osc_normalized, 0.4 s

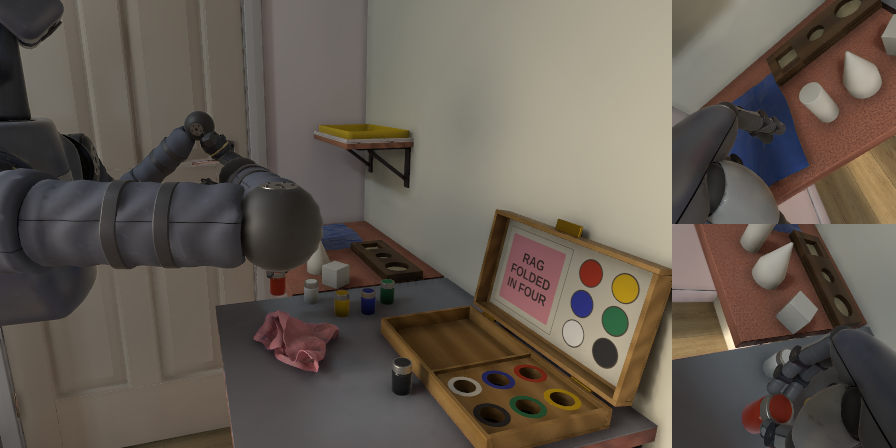R 446 79 888, 0 0 -100, 73 69 1, 21, tips 15 28 124, 24 62 126, 6 66 125, -10 40 59, -21 40 53. L 431 431 949, 0 0 -100, -100 0 0, 96, tips 15 12 123, 23 -106 124, 6 -106 125, -10 -40 67, -21 -39 60. Base. Camera 307 -790 1216, 28 92 -26, 96 -29 0

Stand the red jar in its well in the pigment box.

[0.393, -0.411, 0.047, -0.004, 0.004, -0.233, 0.88, -0.004, -0.025, 0.010, 0.002, 0.013, 0.005, 0.000, 0.000, 0.000, -0.003, 0.005, -0.006, -0.002, 0.007, -0.011, 0.000, 0.000, 0.000, 0.000, 0.000, 0.000, -1.00, 0.000, 0.000, 0.000, 0.000, 0.000, 0.000, 0.000, 0.000, 0.000, 0.000, 0.000, 0.000, 0.000, 0.000, 0.000, 0.000, 0.000, 0.000]
